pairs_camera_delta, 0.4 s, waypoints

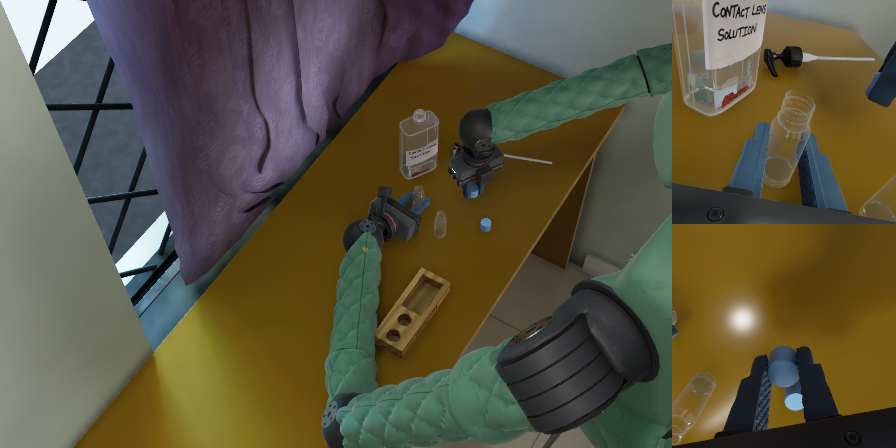R 308 -76 2227, 5 57 82, 90 -38 21, 22. L 190 -56 2257, 63 -43 64, 76 52 -40, 24. Base. Camera 1860, -5 -57 -82

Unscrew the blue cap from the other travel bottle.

R: position x=+17 y=+25 z=+36 rotation rx=+0.9 ry=+7.1 rz=+10.2 grip=-22 | L: position x=+0 y=+0 z=+0 rotation rx=+0.3 ry=+0.3 rz=-0.1 grip=-24 | base forward=+0 left=+0 turn_left=+0.0
